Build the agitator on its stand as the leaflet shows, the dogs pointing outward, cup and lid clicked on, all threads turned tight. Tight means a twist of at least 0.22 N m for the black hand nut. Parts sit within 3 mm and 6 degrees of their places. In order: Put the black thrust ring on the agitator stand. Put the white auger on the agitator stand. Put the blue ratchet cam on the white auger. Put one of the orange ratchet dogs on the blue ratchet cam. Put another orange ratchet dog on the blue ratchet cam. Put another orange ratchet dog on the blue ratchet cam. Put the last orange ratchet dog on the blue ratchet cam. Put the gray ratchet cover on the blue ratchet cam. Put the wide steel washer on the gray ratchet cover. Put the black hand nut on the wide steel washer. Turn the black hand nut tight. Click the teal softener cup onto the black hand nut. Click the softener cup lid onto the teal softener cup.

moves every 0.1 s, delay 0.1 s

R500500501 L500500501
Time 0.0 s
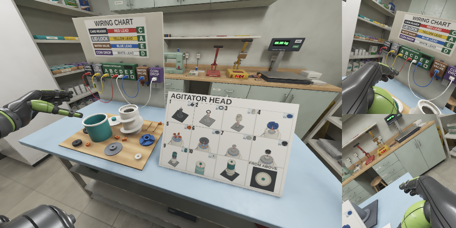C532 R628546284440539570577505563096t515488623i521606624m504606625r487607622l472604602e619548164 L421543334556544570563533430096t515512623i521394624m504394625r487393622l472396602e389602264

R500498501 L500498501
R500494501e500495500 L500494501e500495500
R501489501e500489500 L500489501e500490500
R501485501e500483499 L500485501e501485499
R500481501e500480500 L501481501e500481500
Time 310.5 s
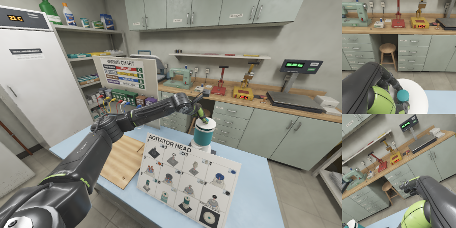C532 R628545283440539570577505563096t515488623i521606624m504606625r487607622l472604602e618548163 L547587372559581493485503401012t517473624i515438625m507454561r489456555l478458551e443568330

hold
L497499499
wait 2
L498498500
hold
L498499500500500501500
L498502499500500502500
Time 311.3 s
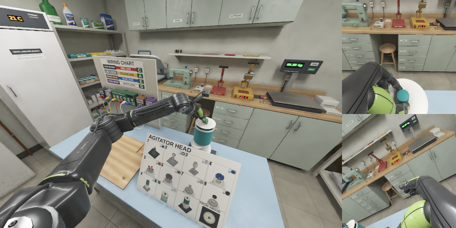C532 R628545283440539570577505563096t515488623i521606624m504606625r487607622l472604602e618548163 L547587372559581493485502401012t517473624i515438625m507454562r490457555l478458551e442568330

L499504499501500503500
L499504499t499486496
L499504499
L498504499
L498503499
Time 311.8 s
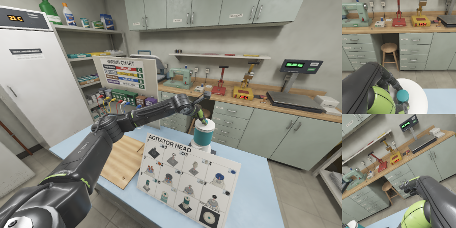C532 R628545284440539570577505563096t515488623i521606624m504606625r487607622l472604602e618548163 L546590372556583494485503401012t515473624i515438625m507454562r490457555l478458551e443569330

L498503500
L499504500
L499505500500500501500t501486496i503515495
L499498500500500500500t501481494i504520493
L499498500i503520493
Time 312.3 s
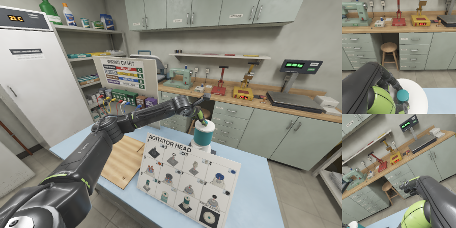C532 R628545284440539570577505563096t515488623i521606624m504606625r487607622l472604602e619548163 L547591372556583494485503401012t516473624i516438625m507454562r490457555l478458551e443569330

hold
hold
hold
hold
L498500499t500486496i502514495r500499500
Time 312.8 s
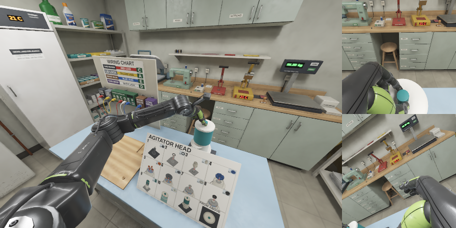C532 R628545284440539570577505563096t515488623i521606624m504606625r487607622l472604602e619548163 L546591372556583494485503401011t516473624i515438625m507454562r490457555l478458551e443569330

L498502499500500501500
L499504500
L499507500t500483495i503518493
L498509500t500480494i504521492
L498511500t500476492i504524490
